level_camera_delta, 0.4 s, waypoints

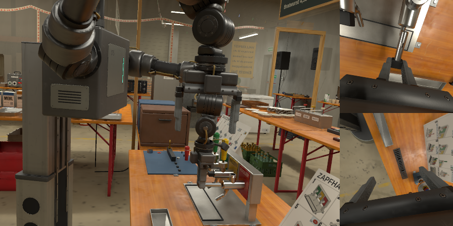R 86 117 623, 0 100 0, 100 0 8, 110. L 137 391 982, 0 100 0, 14 0 -99, 25. Base. Camera 1287, 1 15 99, 100 -7 0

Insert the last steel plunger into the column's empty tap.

R500500500 L509500501500500500492 B500500500
